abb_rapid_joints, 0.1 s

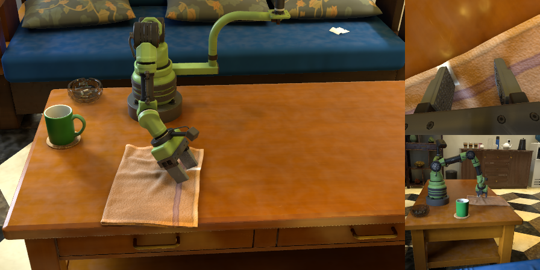R joints 2 66 96 75 37 23, 373 82 31, 23 52 -82, 91 -41 0, 56. Camera 1489 35 866, -84 7 -54, 7 100 1
MoveAbsJ [1.9,65.7,96.1,74.9,37.5,23.5], vmax, fine, tool0;
g_MoveTo 56.5;

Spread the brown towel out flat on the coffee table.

MoveAbsJ [-1.6,65.9,98.8,82.8,36.3,18.4], vmax, fine, tool0;
